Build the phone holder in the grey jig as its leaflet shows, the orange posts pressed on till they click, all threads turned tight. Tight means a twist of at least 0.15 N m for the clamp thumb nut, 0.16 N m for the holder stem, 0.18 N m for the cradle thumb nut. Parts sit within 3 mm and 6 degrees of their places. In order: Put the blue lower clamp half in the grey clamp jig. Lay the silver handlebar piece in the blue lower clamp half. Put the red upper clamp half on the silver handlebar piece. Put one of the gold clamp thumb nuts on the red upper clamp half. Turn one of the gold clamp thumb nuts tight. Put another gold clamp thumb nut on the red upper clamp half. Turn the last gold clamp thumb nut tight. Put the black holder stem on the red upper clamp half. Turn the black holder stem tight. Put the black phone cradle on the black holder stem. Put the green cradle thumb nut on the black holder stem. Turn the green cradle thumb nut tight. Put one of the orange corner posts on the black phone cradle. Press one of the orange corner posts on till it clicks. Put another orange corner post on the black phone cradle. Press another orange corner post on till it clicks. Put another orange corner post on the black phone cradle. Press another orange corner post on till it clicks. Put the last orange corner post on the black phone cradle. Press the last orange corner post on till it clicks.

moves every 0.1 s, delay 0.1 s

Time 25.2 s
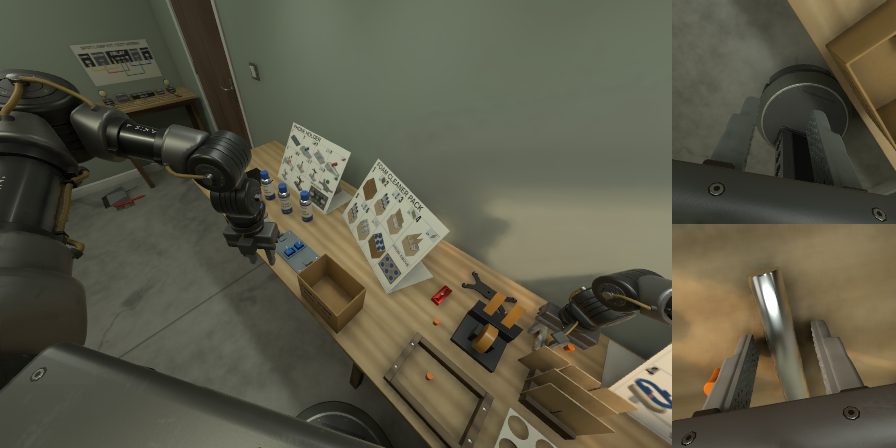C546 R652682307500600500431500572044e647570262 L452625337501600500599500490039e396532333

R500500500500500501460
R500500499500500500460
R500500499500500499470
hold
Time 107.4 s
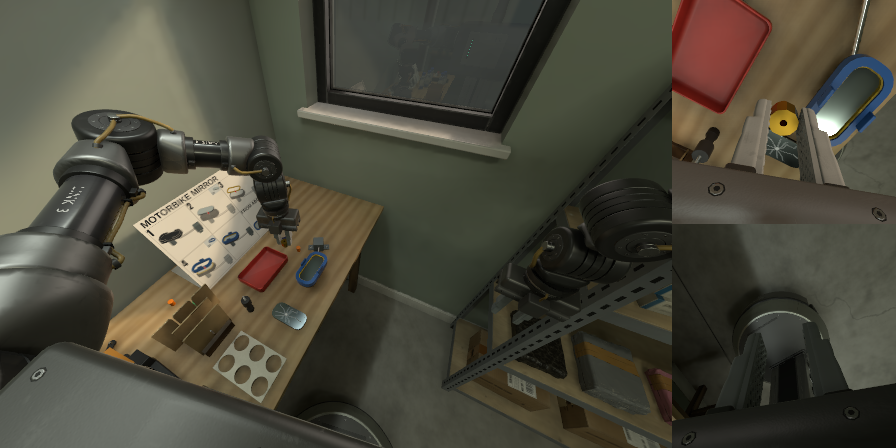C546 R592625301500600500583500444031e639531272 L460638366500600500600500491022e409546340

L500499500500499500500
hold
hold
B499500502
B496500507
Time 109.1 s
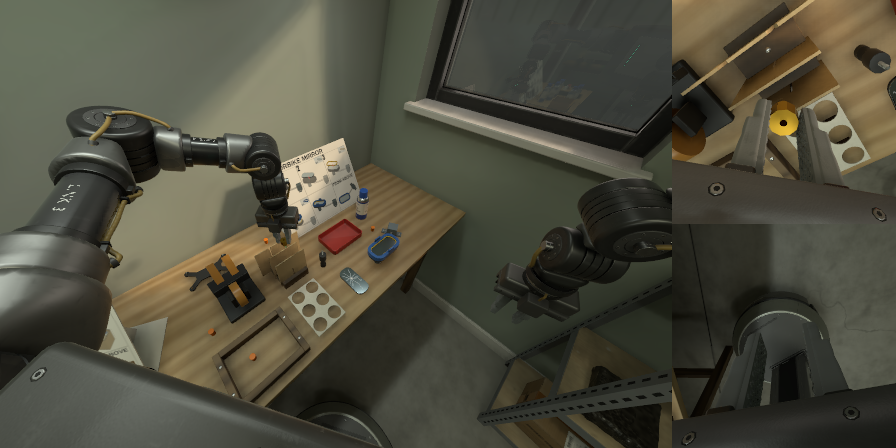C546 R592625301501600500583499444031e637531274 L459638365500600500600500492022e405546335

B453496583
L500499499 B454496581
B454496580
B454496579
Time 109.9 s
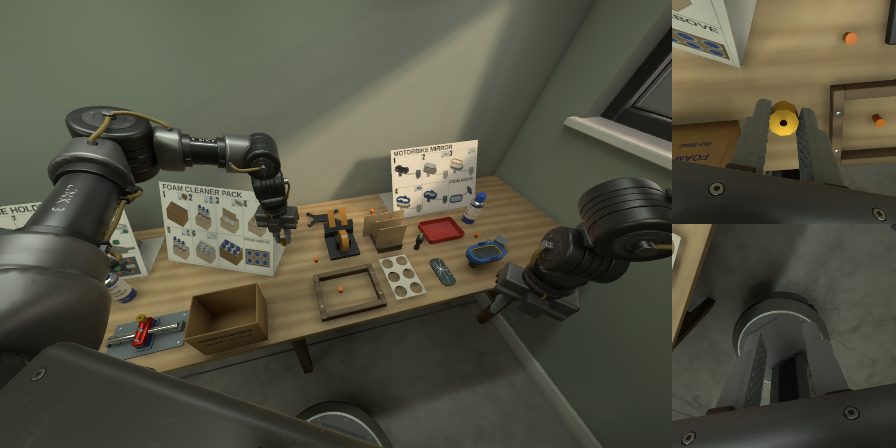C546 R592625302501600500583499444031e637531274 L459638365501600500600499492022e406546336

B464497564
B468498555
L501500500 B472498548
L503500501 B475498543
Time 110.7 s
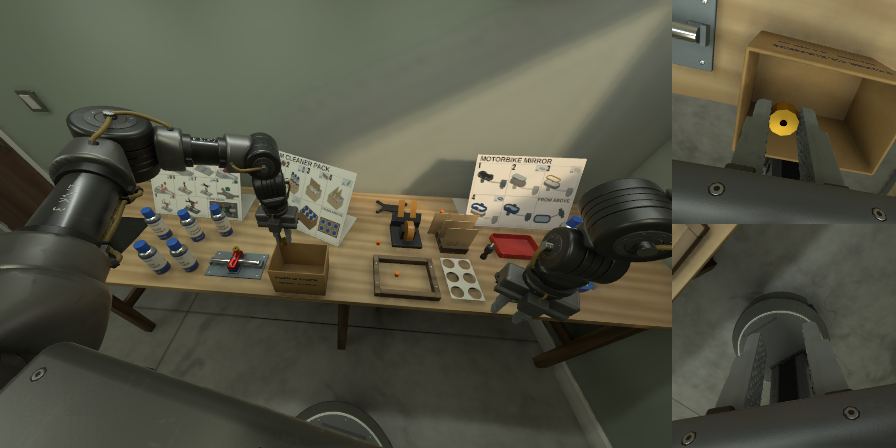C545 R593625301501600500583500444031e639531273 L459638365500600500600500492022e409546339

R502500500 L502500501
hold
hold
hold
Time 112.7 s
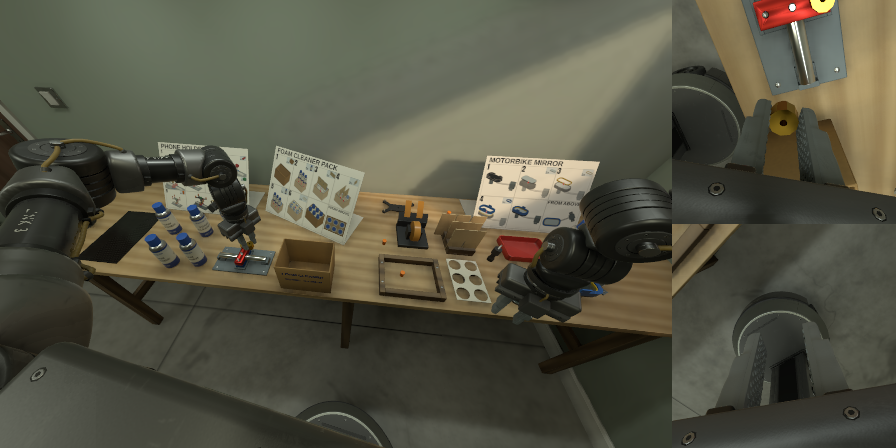C546 R593625301500600500583500444031e639531272 L423650370500600500540500592022e385557328

L470520503501471500500
L481519502501482501500
L492515501500492501500
L499511500500498500500
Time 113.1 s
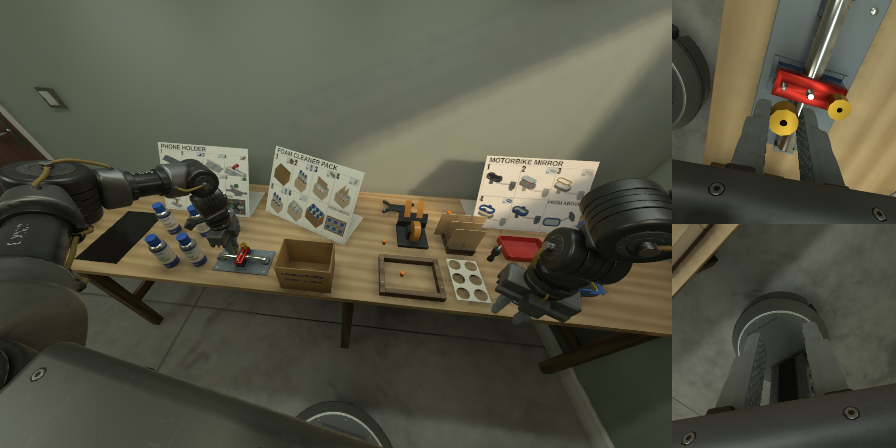C546 R593625301501600500583500444031e640531272 L411659371500600500502500600022e382563326

L501506500
hold
hold
hold
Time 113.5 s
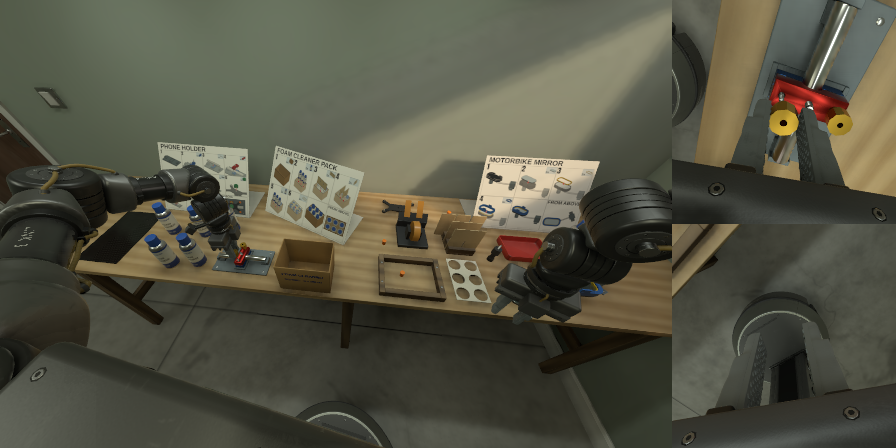C546 R593625301500600500583500444031e639531272 L411661371500600500501500600022e382564326

L500504499
L500508498
L500511498
L500511499
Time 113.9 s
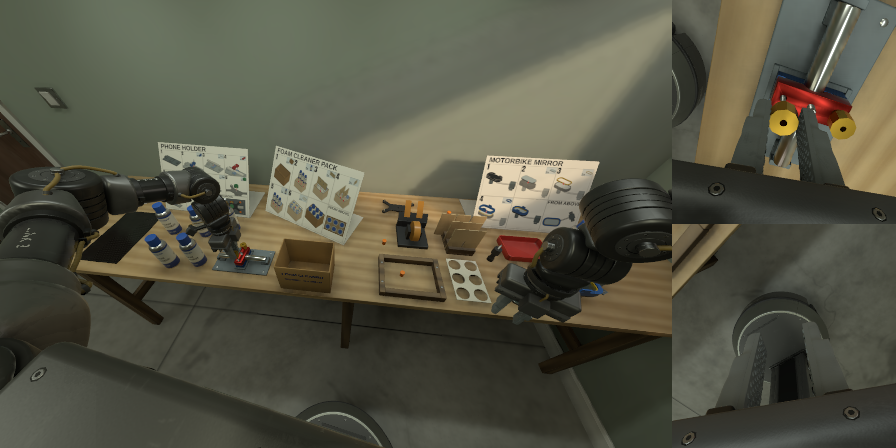C546 R593625301500600500583500444031e639531272 L411664371500600500501500600022e382565326

L500509500
L500506500
hold
hold
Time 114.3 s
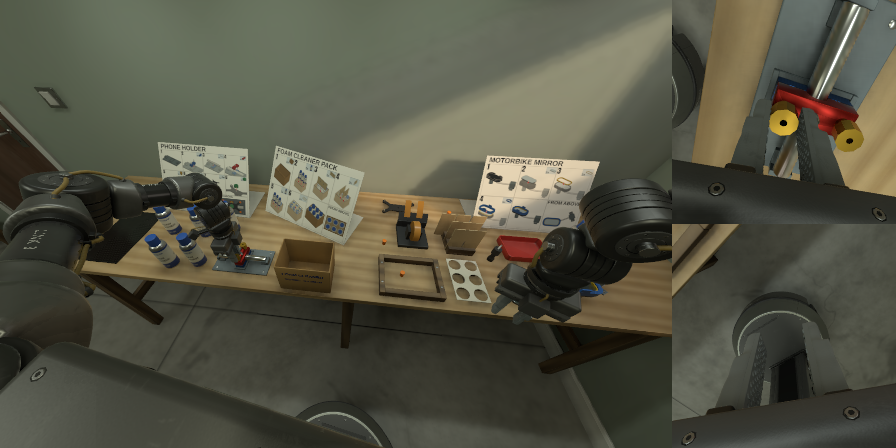C546 R593625301501600500583500444031e639531272 L411667371500600500502500600022e383567326

L500501500500522500500e503495504
L501501500500544500500
L501501500500553500500
L501501499500554500500
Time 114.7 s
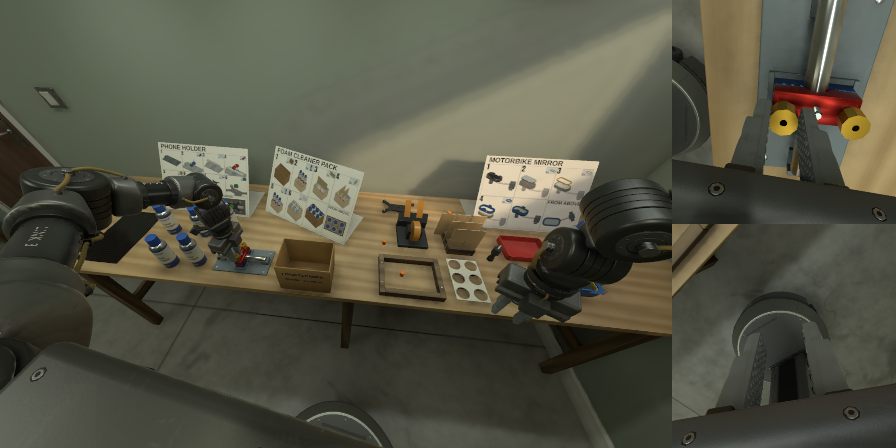C546 R593625301501600500583500444031e639531272 L411667371500600500542500591022e384564327

L500501499500555500500
L500501499499555500500e505491504
L500501499499555500500
L500501499500554500500
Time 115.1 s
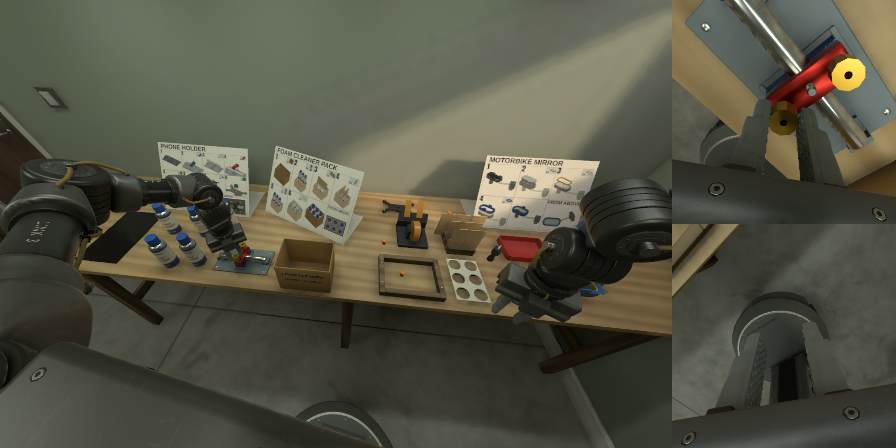C546 R593625301501600500583500444031e639531272 L411667371500600500595500532022e385561329

L500501498500554500500e501498502
L500501498500554500500
L500501498499554500500e500501499
L499502498499555500500
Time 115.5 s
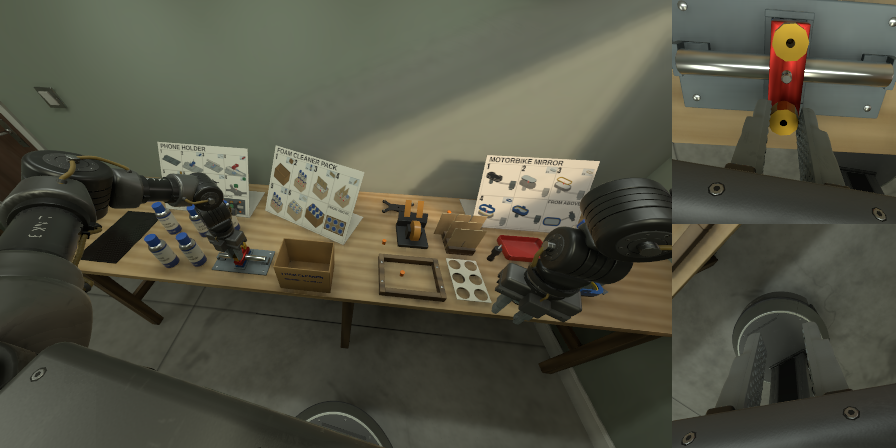C546 R593625301501600500583500444031e639531272 L411667371500600501589500454022e386559329

L499502498500554500500e500501501
L499502498500554500500e499503500
L499502499499554500500
L498502499499553500500
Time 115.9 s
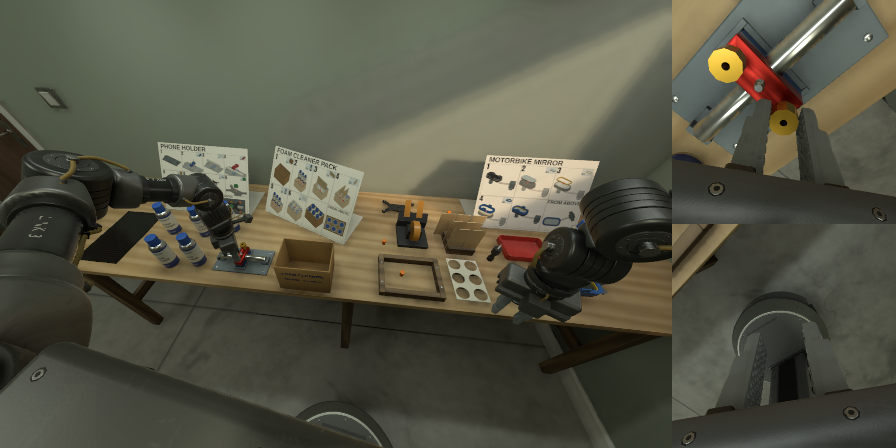C546 R593625301500600500583500444031e639531272 L411667371500600500528500404022e386559329

L498502499500554500500
L498502499500551500500
L499502499500532501500
hold
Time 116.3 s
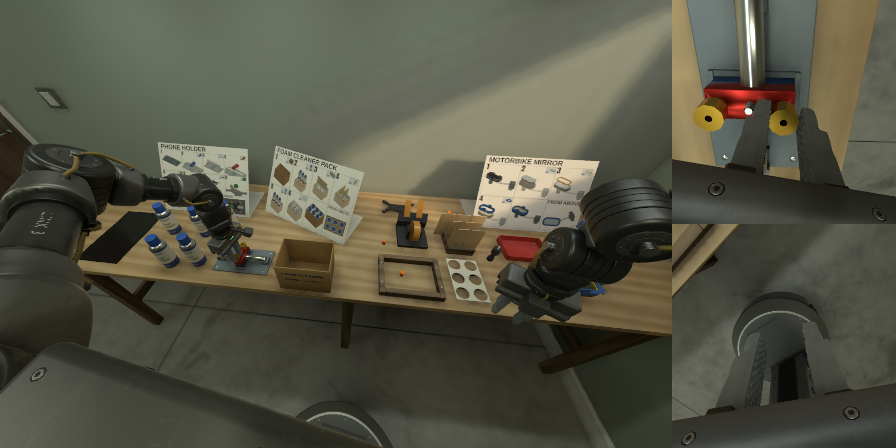C546 R593625301500600500583500444031e639531272 L411667371500600500455500411022e387556330

hold
L498502500500500500500
hold
hold
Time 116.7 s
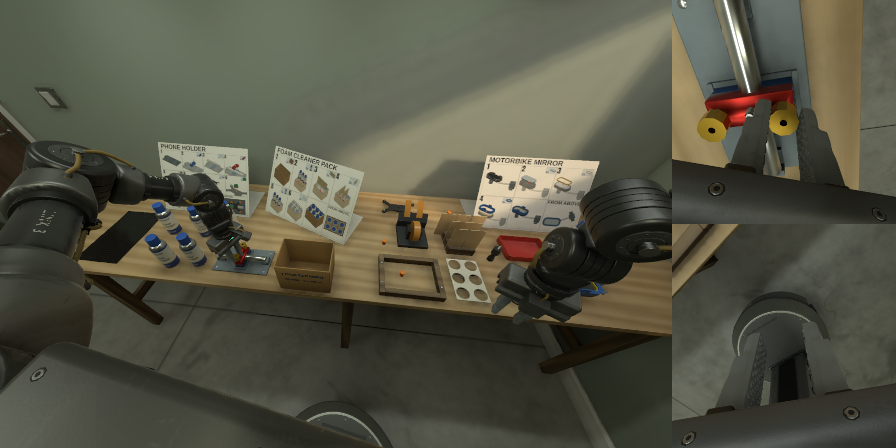C546 R593625301500600500583500444031e639531272 L411667371500600500451500413022e387556331

L498502500500499500510
L498502500500499500509
hold
L500500500
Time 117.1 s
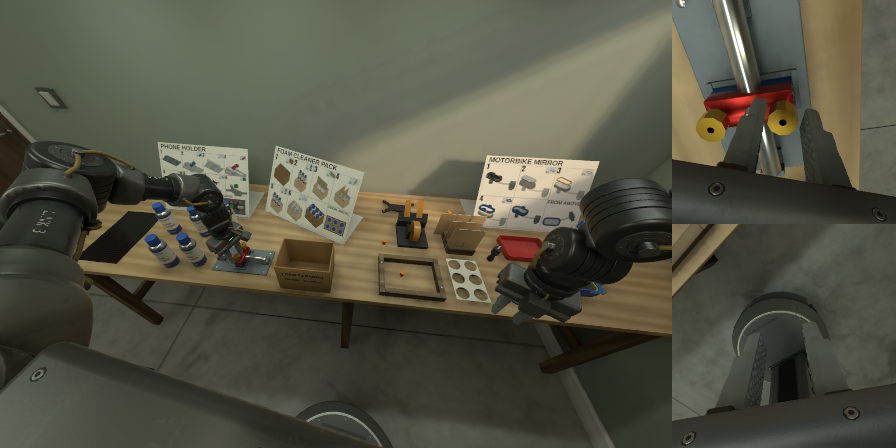C546 R593625301501600500583500444031e639531272 L411668370500600500451500413031e387557330

L501499500500496500500
L501499500500477500500
L500499500500456500500
L499500500500445500500
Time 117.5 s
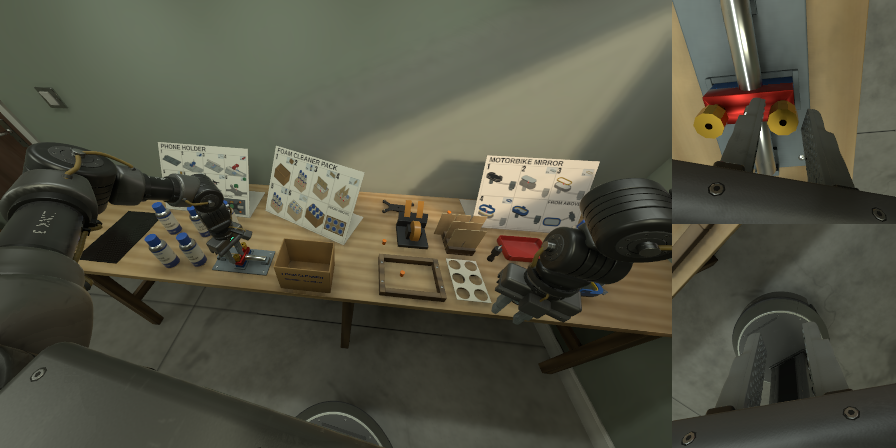C546 R593625301500600500583500444031e639531272 L411667370500600500474500404031e386558330

L500500500500444500500
L500499500500445500500
L500499500500445500500
L500500500500444500500
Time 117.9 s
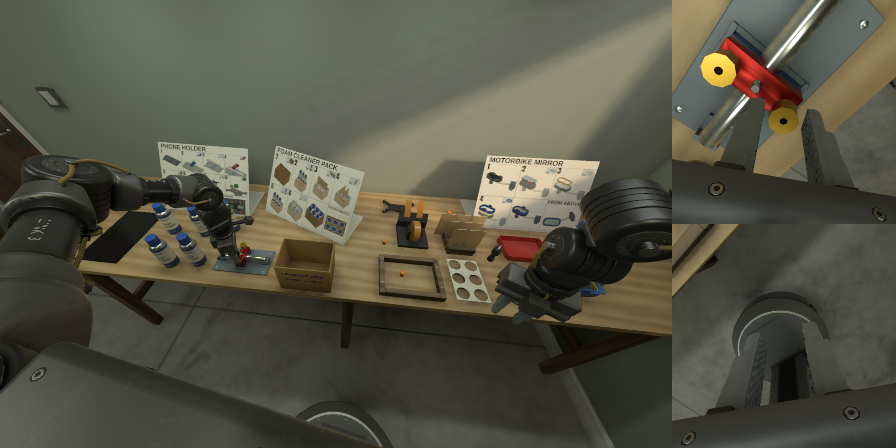C546 R593625301501600500583500444031e639531272 L411667370500600500554500416031e384563328

L500500500500444500500
L500500500500443500500
L500500500500444500500e499506499
L500500499500444500500
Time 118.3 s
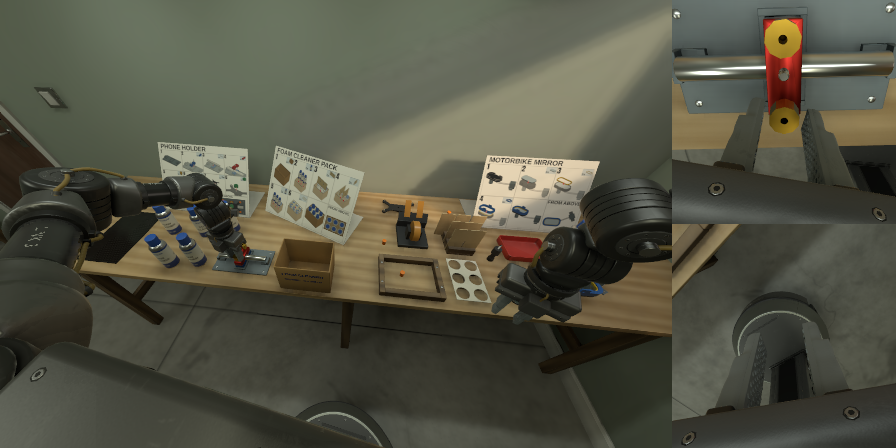C546 R593625301501600500583500444031e639531272 L411667371500600500599500484031e383566326

L500500499500443500500
L500500500500444500500
L500500500499444500500
L500500500499444500500
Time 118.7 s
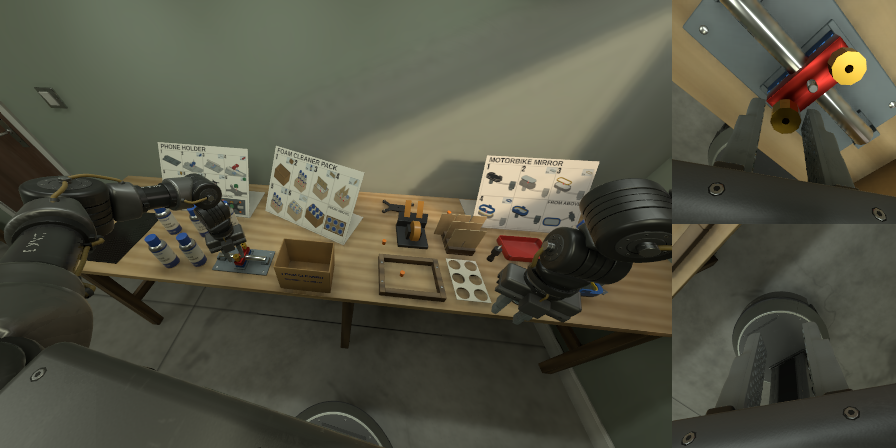C546 R593625301500600500583500444031e639531272 L411667370500600500578500563031e382570325

L501500500500445500500
L500500500500444501500e500503499
L500500500500444501500
L500499500500445500500
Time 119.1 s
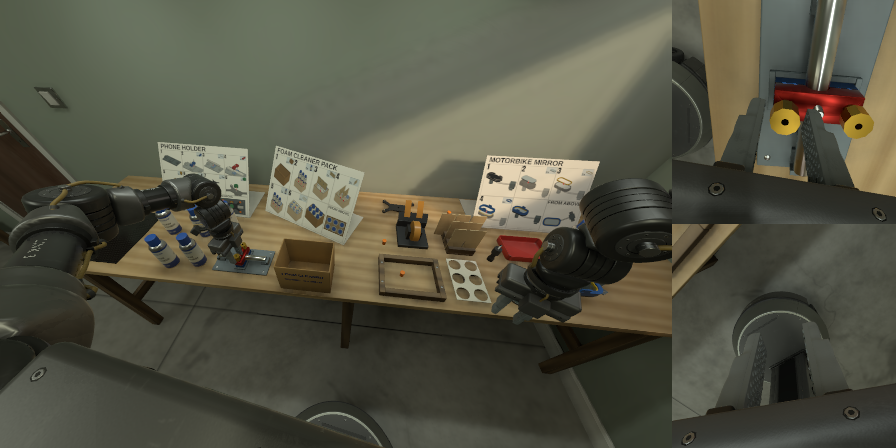C546 R593625301501600500583500444031e639531272 L411667371500600500504500600031e382572324

L500500499500445500500
L500500500500444500500
L500500500500444500500
L500500500500445500500
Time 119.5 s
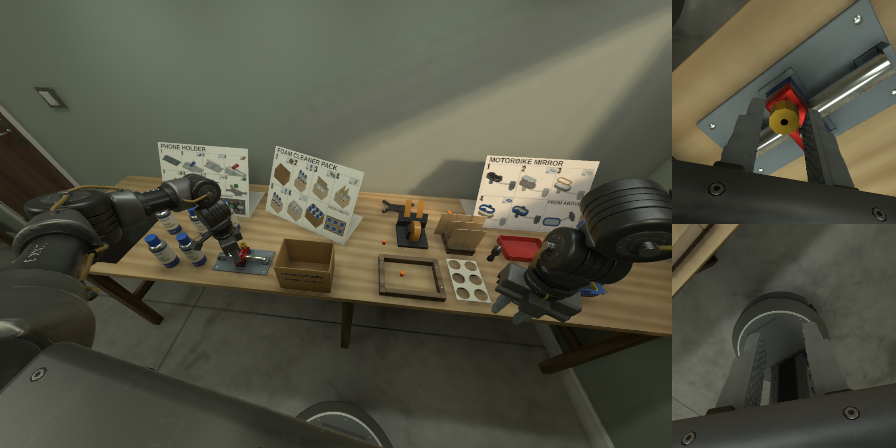C546 R593625301501600500583500444031e639531272 L411667370500600500429500570031e382576323

L500500500500449500500
L500500500500467500500
hold
hold
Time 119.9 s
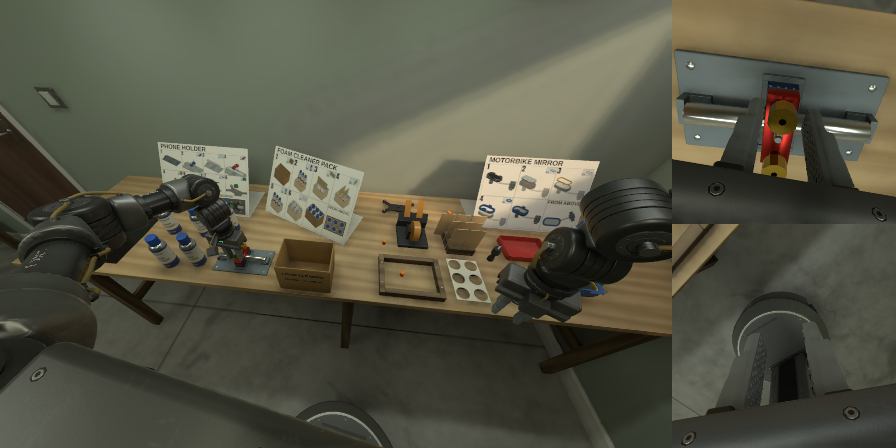C546 R593625301500600500583500444031e639531272 L411667371500600500402500517031e382578322

L500500499500500500500
hold
hold
L500500500500500500469
hold
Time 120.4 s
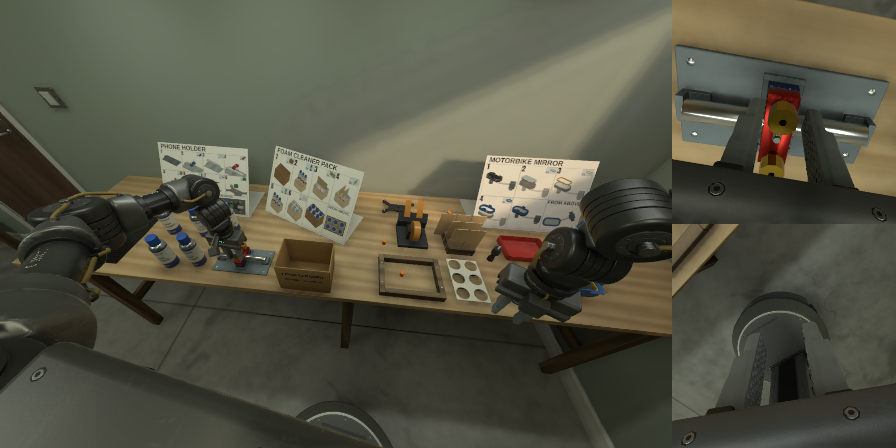C546 R593625301501600500583500444031e639531272 L411667370500600500401500517029e381578322

hold
hold
L500499500500504500500e500497501
L500500500500523500500e500493502
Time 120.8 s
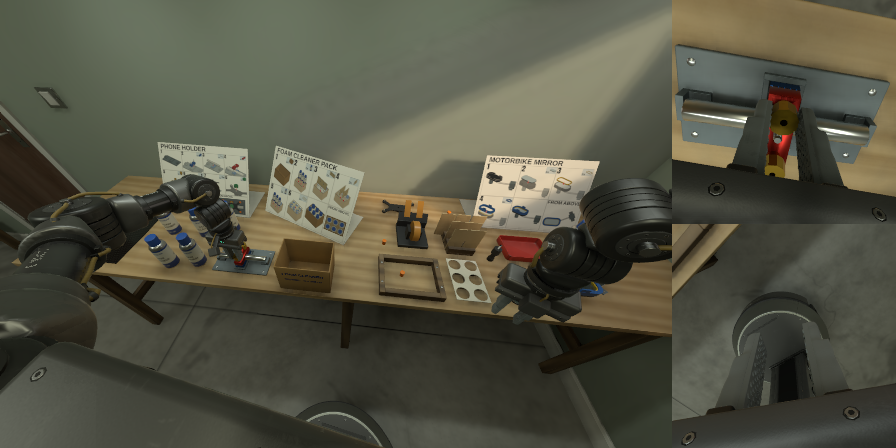C546 R593625301500600500583500444031e639531272 L411667370500600500402500519021e381577323

L500500500500544500500
L500500500500553500500
L500500500500555500500
L500500500499555500500
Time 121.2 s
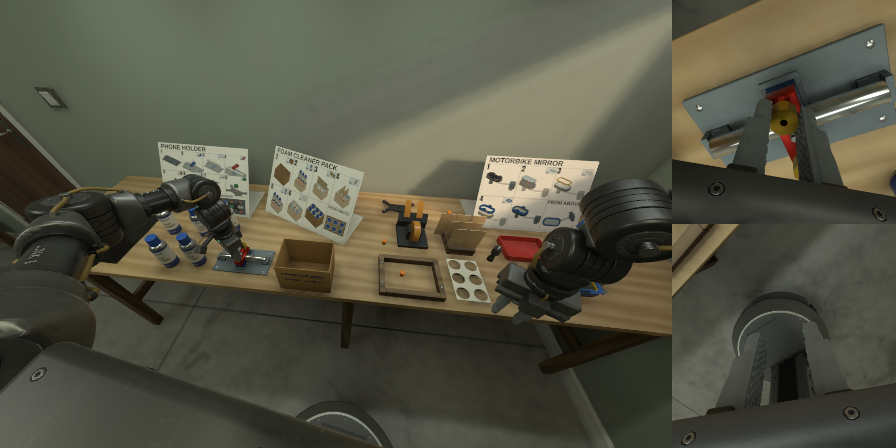C546 R593625301500600500583500444031e639531272 L411667371500600501439499579021e381575323

L500500500499555500500
L500500500500555500500
L500500499500555500500e501489504
L500500499499555500500
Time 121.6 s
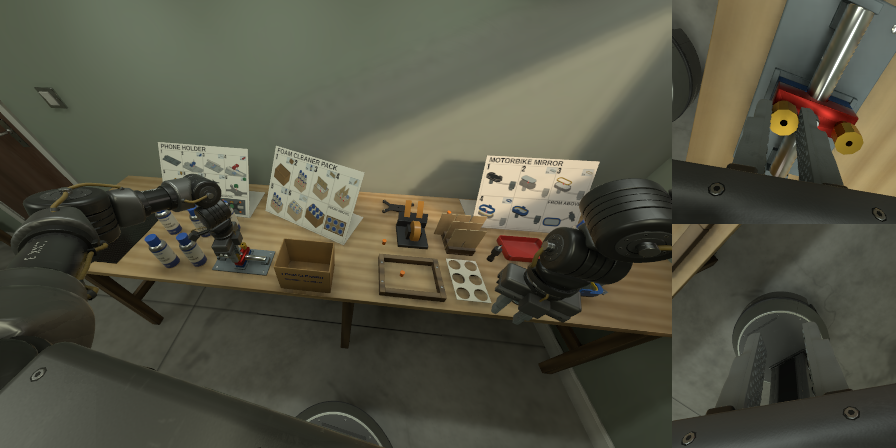C546 R593625301501600500583500444031e639531272 L411667371500600500517500598021e382571325

L500500499499555500500
L500500499500554500500
L500500499500555500500
L500500499499555500500
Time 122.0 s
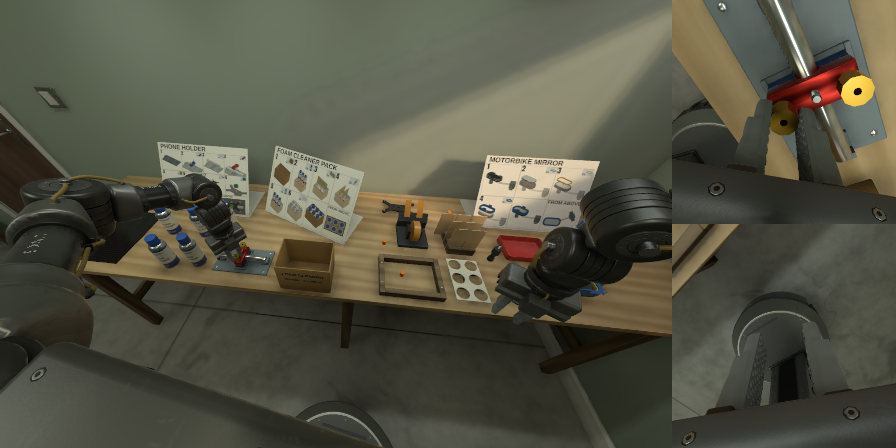C546 R593625301501600500583500444031e639531272 L411667371500600501584500554021e382568325

L500500499499555500500
L500500499500556500500
L500500499500555500500e504490505
L500500499500554500500
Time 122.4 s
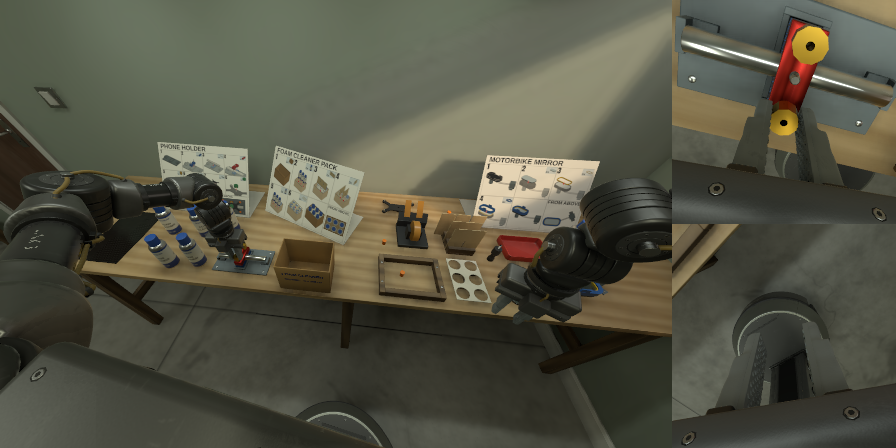C546 R593625301500600500583500444031e639531272 L411667371500600500597500475021e383565327

L499500499500556500500
L499500499500555500500
L499500499500555500500
L499500499500555501500
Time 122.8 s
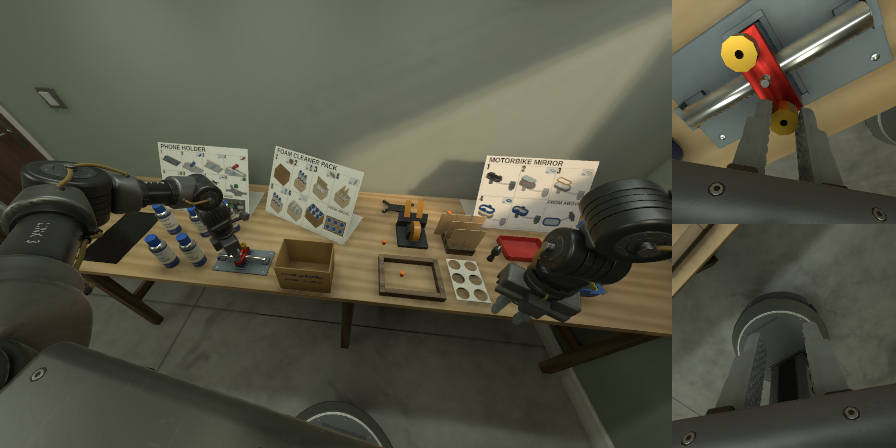C546 R593625301500600500583500444031e639531272 L411668371501600500547500412021e384562328

L499500499500555501500
L499500499500555500500
L499500499500551500500e505491505
L499500500500532501500
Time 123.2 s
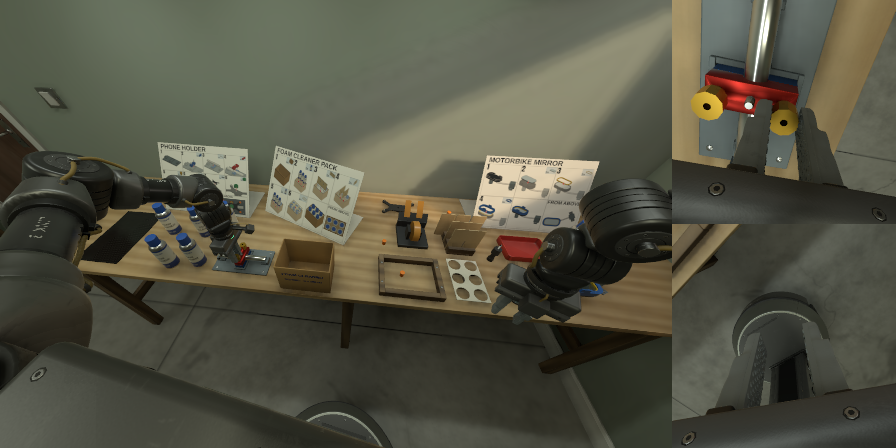C546 R593625301500600500583500444031e639531272 L411668371501600500470501405021e386559329

hold
L499500500500502500500
L499500500500500500500
hold
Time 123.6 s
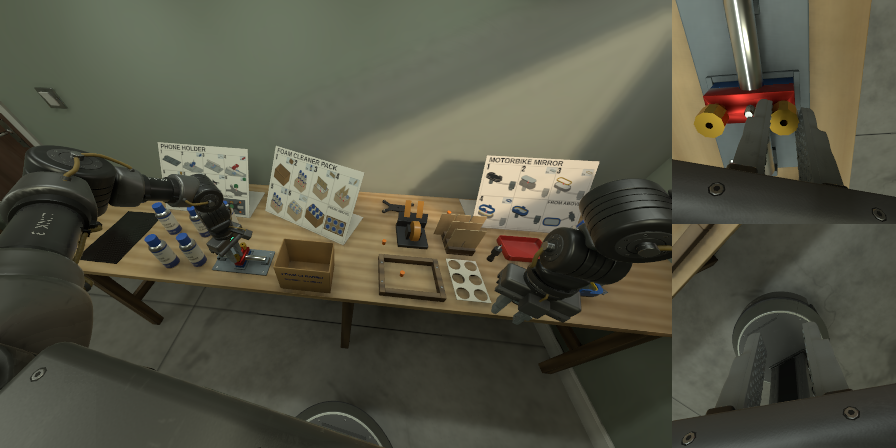C546 R593625301500600500583500444031e639531272 L411668371501600500459500409021e387558330

L499500500500500501510
hold
hold
hold
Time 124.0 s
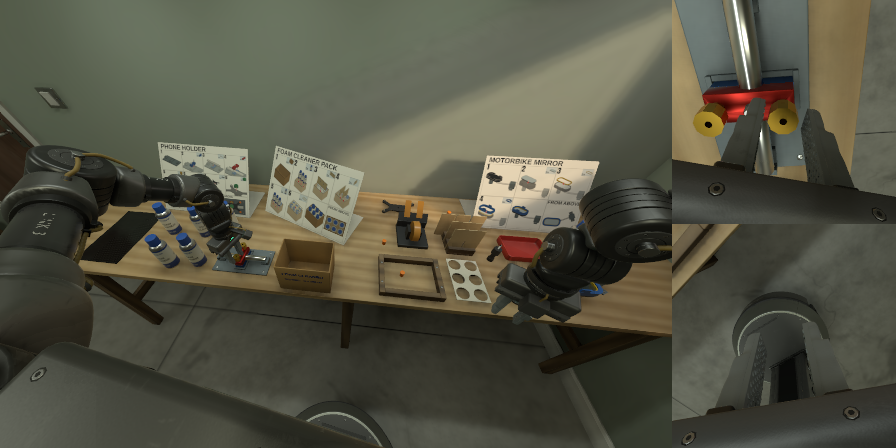C546 R593625301500600500583500444031e639531272 L411668370500600500459500409031e387558330

L500500500500496500500
L501499500500476500500
L500499499500455500500
L500500500500445500500
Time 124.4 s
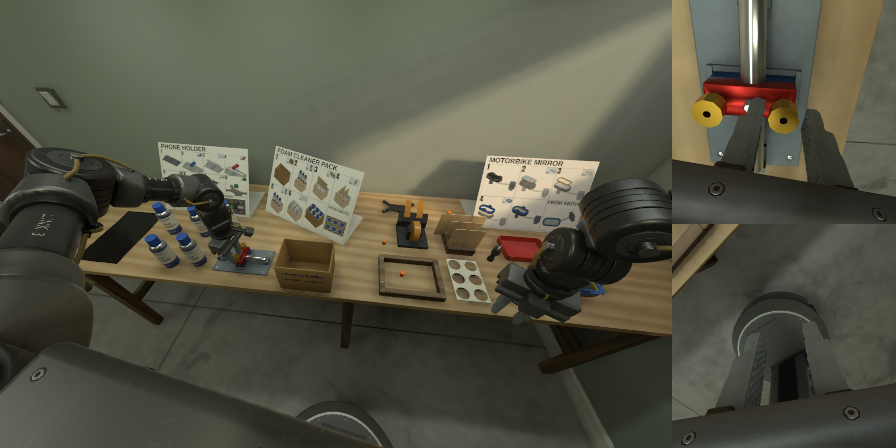C546 R593625301500600500583500444031e639531272 L411667370500600500493500400031e386560329

L500500500500444500500
L500500500500444500500
L500500500500444500500e497506497
L500500500500444500500
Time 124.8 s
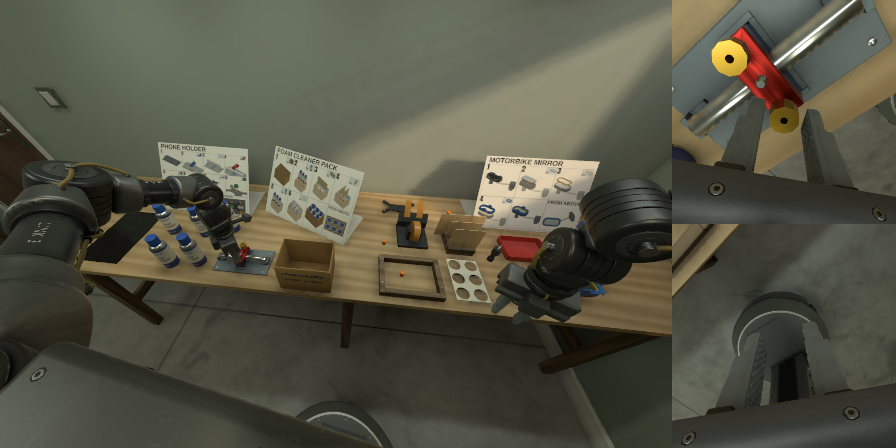C546 R593625301501600500583500444031e639531272 L411668370500600500570500429031e384563328

L500500500500444500500
L500500500500444501500
L500500500500443501500
L500500499500443500500
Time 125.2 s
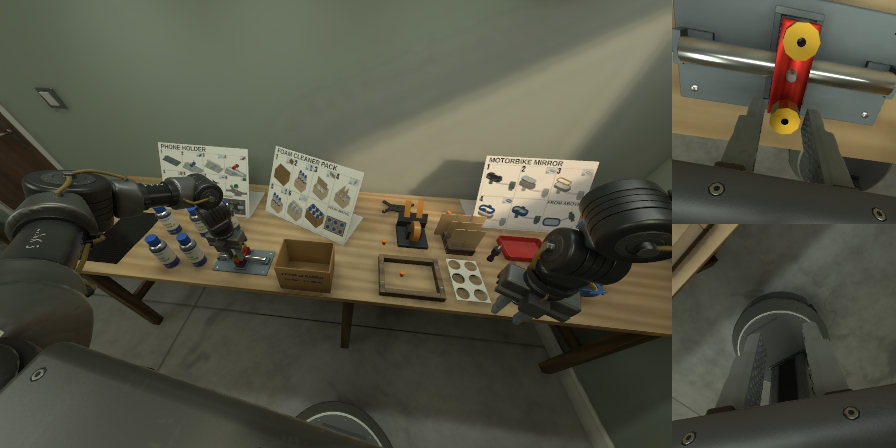C546 R593625301500600500583500444031e639531272 L411668371500600500600500504031e383567326

L500499500500443500500e498505498
L500499500500443500500
L501500500500443500500
L500501500500443500500
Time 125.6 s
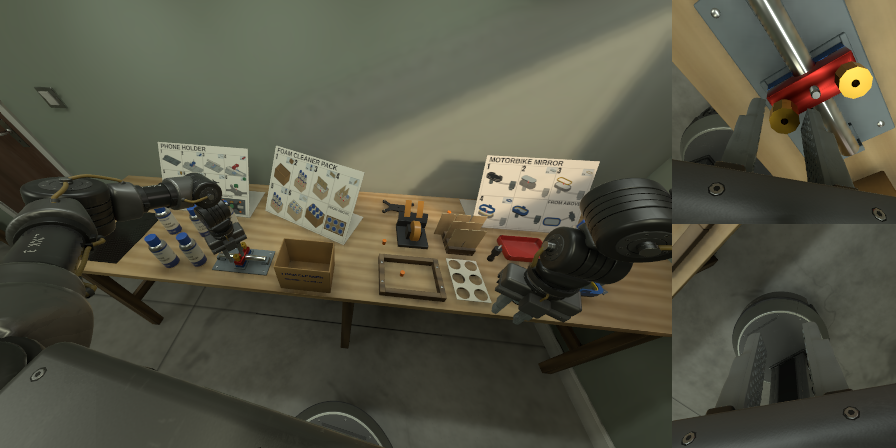C546 R593625301501600500583500444031e639531272 L411667370500600500563500578031e382570325

L500500500500444501500
L500500499500444500500
L500500499500444500500e499505498
L500500500500444500500
